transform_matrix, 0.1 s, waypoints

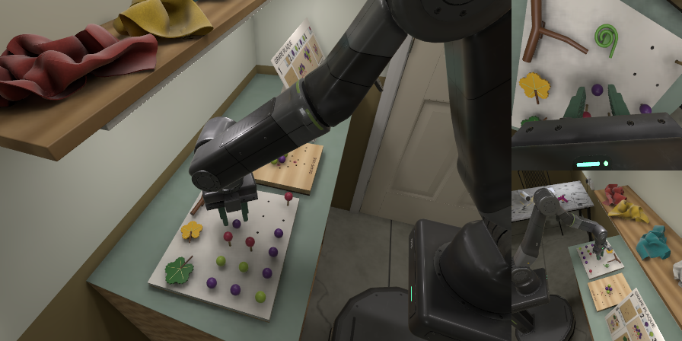R 579 57 56, 0 0 -100, -82 -57 0, 36. Base. Camera 356 394 583, 31 -66 -69, -93 -37 -6
matrix: 0.570 -0.822 -0.004 0.579 -0.822 -0.570 -0.001 0.057 -0.001 0.003 -1.000 0.056; gripper: 0.036
base: 0.000 0.000 0.000

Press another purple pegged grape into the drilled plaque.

matrix: 0.570 -0.822 -0.003 0.580 -0.822 -0.570 -0.001 0.056 -0.001 0.003 -1.000 0.044
base: 0.001 0.000 0.000
